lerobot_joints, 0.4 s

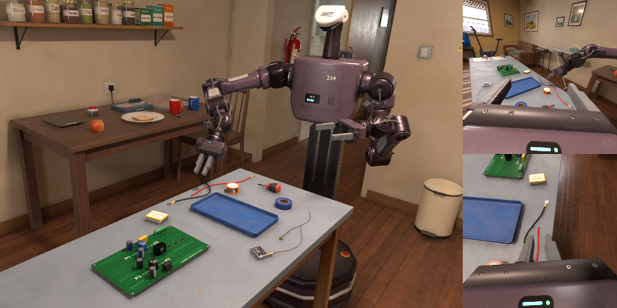R joints 58 60 -65 100 -44 -37 -77, 639 -275 74, 70 0 -71, 3 -100 3, 22. L joints -9 5 25 140 -75 -9 -135, 433 106 240, 65 -75 -7, -75 -66 1, 110. Torso joints 667. Base. Camera 1695 373 590, -84 -42 -34, -46 88 5
{"right_j1.pos": 58.0, "right_j2.pos": 59.6, "right_j3.pos": -65.5, "right_j4.pos": 99.9, "right_j5.pos": -43.8, "right_j6.pos": -36.9, "right_j7.pos": -77.3, "right_grip.pos": 20, "left_j1.pos": -9.0, "left_j2.pos": 5.0, "left_j3.pos": 25.2, "left_j4.pos": 140.5, "left_j5.pos": -75.1, "left_j6.pos": -8.7, "left_j7.pos": -134.6, "left_grip.pos": 100, "t1.pos": 667.3, "forward.pos": 0.0, "left.pos": 0.0, "turn_left.pos": 0.0}

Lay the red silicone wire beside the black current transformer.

{"right_j1.pos": 55.7, "right_j2.pos": 57.2, "right_j3.pos": -67.4, "right_j4.pos": 97.0, "right_j5.pos": -36.4, "right_j6.pos": -38.4, "right_j7.pos": -79.3, "right_grip.pos": 20, "left_j1.pos": -9.0, "left_j2.pos": 5.0, "left_j3.pos": 25.2, "left_j4.pos": 140.5, "left_j5.pos": -75.1, "left_j6.pos": -8.7, "left_j7.pos": -134.7, "left_grip.pos": 100, "t1.pos": 667.4, "forward.pos": 0.0, "left.pos": 0.0, "turn_left.pos": 0.0}
